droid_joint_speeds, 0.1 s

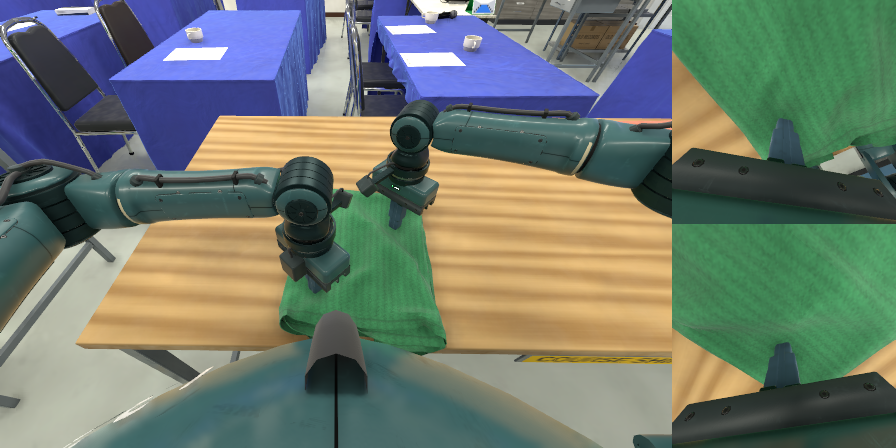R joints 87 31 -96 92 87 -84 -73, 483 -122 820, -1 -2 -100, 71 71 -2, 0. L joints 76 24 -86 117 77 -95 47, 339 35 820, 0 0 -100, -72 -70 0, 0. Torso joints 305. Base. Head 0 48. Camera 107 0 1231, 67 0 -74, 0 -100 0

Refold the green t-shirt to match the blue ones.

[0.00, 0.00, 0.00, 0.00, 0.00, 0.00, 0.00, 1.00, 0.00, 0.01, 0.01, 0.03, 0.01, -0.01, 0.02, 1.00, 0.000, 0.000, 0.000, 0.00, 0.00, 0.00]
